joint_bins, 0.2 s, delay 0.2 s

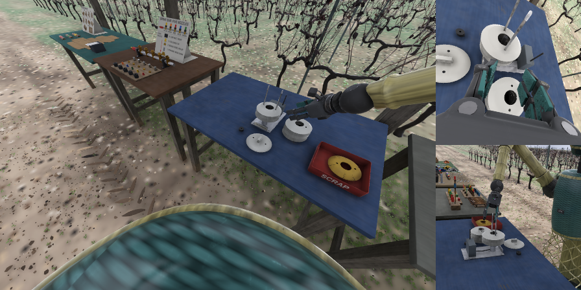R joints 146 26 23 119 15 0 97, 758 -81 159, 51 51 -69, 82 -52 23, 53. Torso joints 513. Base. Camera 121 31 557, 60 26 -76, 40 -92 0

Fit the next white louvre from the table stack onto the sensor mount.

124 130 129 128 127 131 126 120 128 128 128 128
